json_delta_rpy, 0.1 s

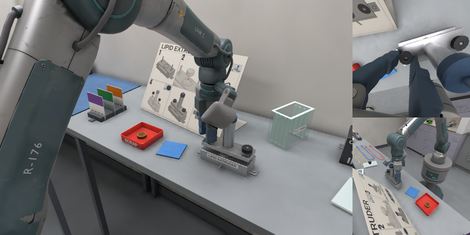R 595 -184 78, 0 0 -100, -81 -59 0, 28. Camera -7 -267 473, 84 26 -47, 28 -96 -4

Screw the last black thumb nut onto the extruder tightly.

{"arm": {"position": {"x": 0.3, "y": 3.7, "z": -0.1}, "rotation": {"roll": 0.4, "pitch": -0.2, "yaw": -12.4}, "grip": 0.24}}
